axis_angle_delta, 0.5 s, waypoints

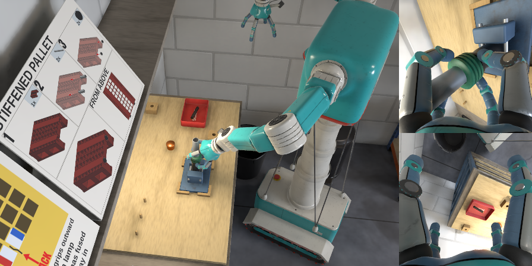R 390 -48 360, 0 0 -100, 0 100 0, 126, tips 0 -73 123, 72 0 123, 0 72 123, -72 0 123. L 370 529 143, 64 8 -77, -45 -77 -46, 46, tips 0 30 123, 29 0 123, 0 -29 123, -30 0 123. Base. Camera -129 1389 1388, 33 -58 -74, -87 -49 0

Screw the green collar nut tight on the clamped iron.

right position: 0.0 0.0 0.0; ring: 0.0 0.0 0.0
left position: 0.1 -0.2 0.0; rotation: -0.02 -0.01 1.00 35.7; gripper: 6.6; thumb: 0.0 1.0 0.0; index: 1.0 0.0 0.0; middle: 0.0 -1.0 0.0; ring: -0.9 0.0 0.0
base: 0.0 0.0 0.0
